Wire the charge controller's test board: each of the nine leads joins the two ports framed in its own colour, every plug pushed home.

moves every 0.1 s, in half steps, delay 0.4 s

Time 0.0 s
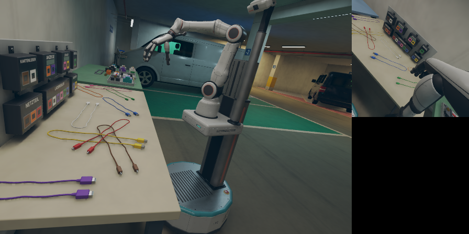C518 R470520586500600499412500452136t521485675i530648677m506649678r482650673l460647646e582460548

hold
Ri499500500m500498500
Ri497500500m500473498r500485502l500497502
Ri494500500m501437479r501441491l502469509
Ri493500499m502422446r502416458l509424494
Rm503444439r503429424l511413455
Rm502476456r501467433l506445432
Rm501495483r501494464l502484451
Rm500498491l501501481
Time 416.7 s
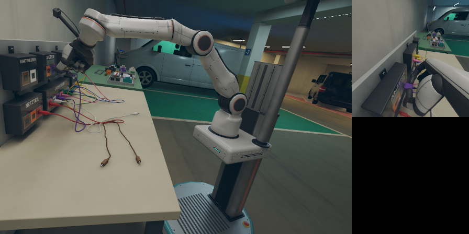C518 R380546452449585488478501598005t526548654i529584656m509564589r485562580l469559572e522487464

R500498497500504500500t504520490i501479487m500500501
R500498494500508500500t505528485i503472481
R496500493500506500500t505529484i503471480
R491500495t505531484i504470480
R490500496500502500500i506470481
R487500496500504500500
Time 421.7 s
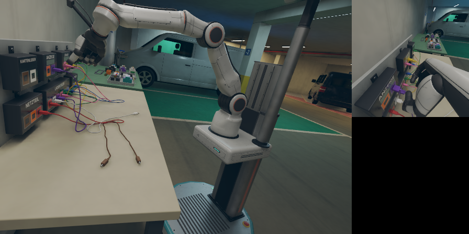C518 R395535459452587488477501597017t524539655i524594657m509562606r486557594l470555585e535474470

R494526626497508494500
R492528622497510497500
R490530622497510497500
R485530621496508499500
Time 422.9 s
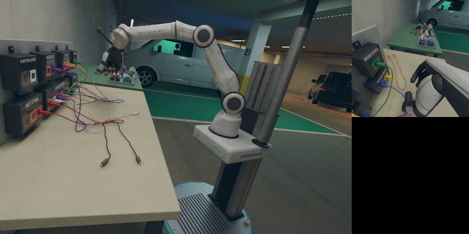C518 R392553535457589484489513599018t524538655i524595657m509562606r486557594l470555585e529477495

R478532617502504513500
R479530610502502513500
R483524588503500511500
R486516564503498511500
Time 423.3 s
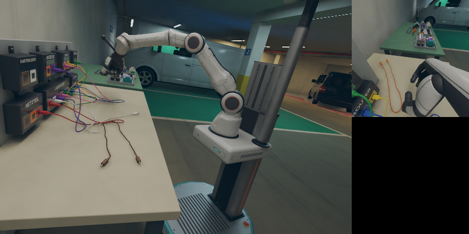C518 R386562565452587484493514599018t524538655i524595657m509562606r486557594l470555585e520489508

R492506531503500508500
R499498510
hold
R501496496501500501500
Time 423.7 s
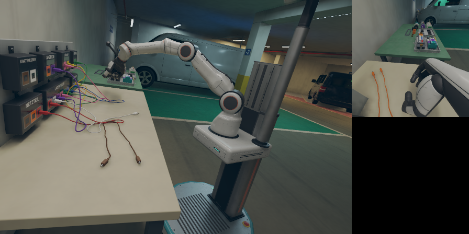C518 R382567584447583484492513599018t524539655i524595657m509562606r486557594l470555585e516497517

hold
hold
hold
hold
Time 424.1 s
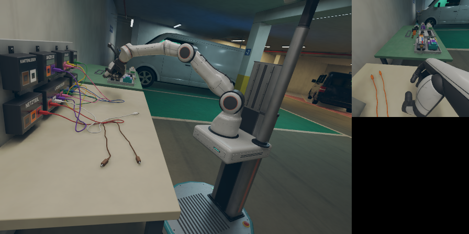C518 R381568587445582485492512599018t524539655i524595657m509562606r486557594l470555585e516499519

R501496496
hold
R503496497
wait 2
B502498500
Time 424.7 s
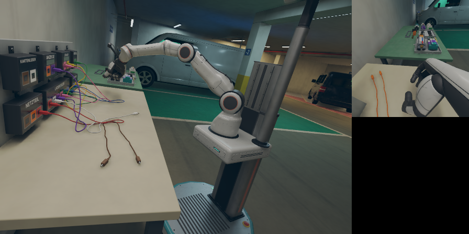C518 R381568586445582485492512599018t524539655i524595657m509562606r486557594l470555585e516499519

B509491500
B520482500
B530474500
B538468500
B543463500
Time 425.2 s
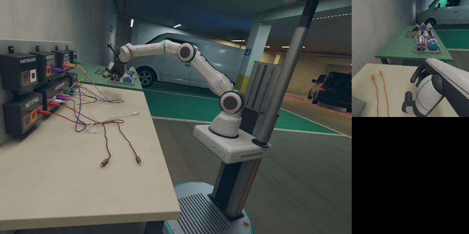C518 R380567586444582486492512599018t524539655i524595657m509562606r486557594l470555585e514498519

B545461500
B545461500
B543463500
B538467500
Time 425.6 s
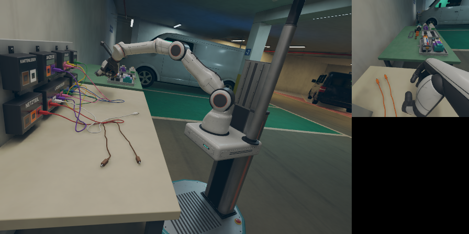C518 R365567590444582486492512599018t524539655i524595657m509562606r486557594l470555585e500498522

B530473500
B521481499
B512490500
hold
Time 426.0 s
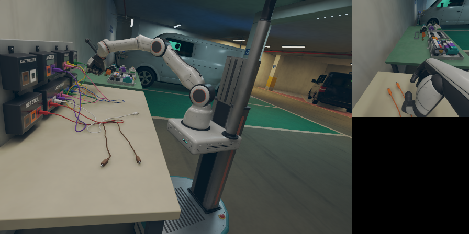C518 R339568595445582485492512599018t524539655i524595657m509562606r486557594l470555585e474498528

hold
hold
hold
hold
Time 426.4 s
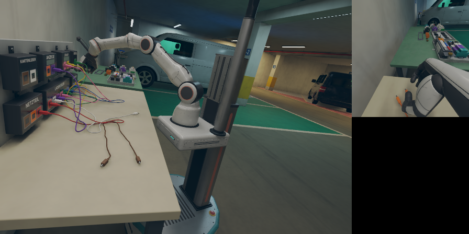C518 R326568599445582485492512599018t524539655i524595657m509562606r486557594l470555585e462498531

hold
hold
R501522501500500497500
R502546504498500496500
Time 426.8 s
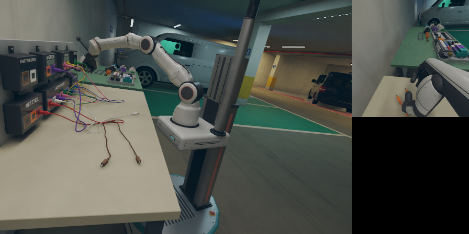C518 R326568598445582486492512599018t524539655i524595657m509562606r486557594l470555585e461498531

R502556504497500494500
R503542503
R503526500499500499500
R503510500
